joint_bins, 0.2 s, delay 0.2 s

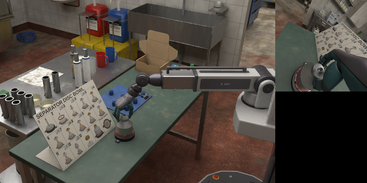R joints -24 90 143 17 -56 -28, 684 347 119, 0 0 -100, 68 73 1, 50, tips 15 14 122, 23 80 123, 6 79 123, -8 31 75, -18 31 65. Torso joints 678. Base. Camera 96 1568 1077, 33 -80 -51, -92 -39 1

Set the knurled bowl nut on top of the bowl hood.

131 133 123 127 123 133 134 128 128 128 128 128 128 128 128 128 128 128 128 128 128 128 128 128 128 128
